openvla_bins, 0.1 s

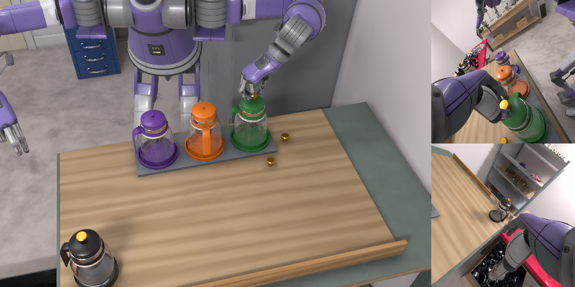R -521 -16 1194, 0 67 74, 55 62 -56, 87, tips 15 -4 125, 24 97 126, 6 98 125, -10 40 66. L 111 -151 1357, 0 66 75, 92 -29 26, 19, tips 15 -28 124, 24 -62 126, 6 -63 126, -10 -43 56. Base. Camera 1125, 0 -67 -74

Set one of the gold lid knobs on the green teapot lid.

128 128 128 128 128 128 230 128 128 128 128 128 128 128 128 128 128 128 128 128 129 129 128 128 128 11 128 128 128 128 128 128 128 128 128 128 128 128 128 128 128
